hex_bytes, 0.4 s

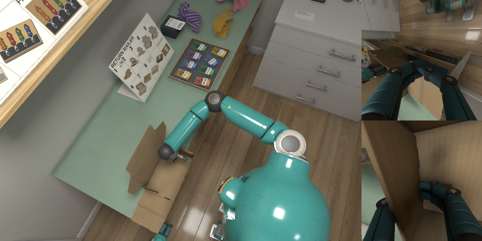R -87 1169 384, 11 95 31, -43 32 -84, 3, tips 0 -18 145, 12 2 140, -12 4 140. L -119 1144 24, 26 74 62, -34 67 -66, 0, tips 0 1 143, 12 -2 146, -12 -3 145. Base. Camera 2032, -5 90 44, 100 5 0

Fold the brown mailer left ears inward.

800800800800800800FFF8008008008008008008008008008B780886F7F1807809FFA800800800800800800800800800800800800
